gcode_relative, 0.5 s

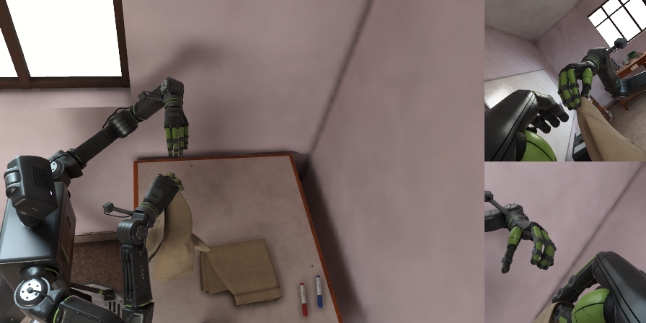R 439 28 597, 43 63 -64, 37 53 77, 0, tips 17 39 125, 22 51 126, 8 50 126, -12 47 122, -28 49 110. L 450 169 591, 0 -65 -76, -1 76 -65, 71, tips 15 -3 124, 21 -88 125, 4 -89 125, -13 -87 122, -28 -88 110. Base. Camera 399 -751 1673, 20 61 -77, 98 -16 13

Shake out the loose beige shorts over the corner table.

T1 G91 G1 X0.0 Y-0.4 Z0.3
T2 G91 G1 X-0.2 Y-0.4 Z0.1 A0.0 B0.0 C0.0 S68.7
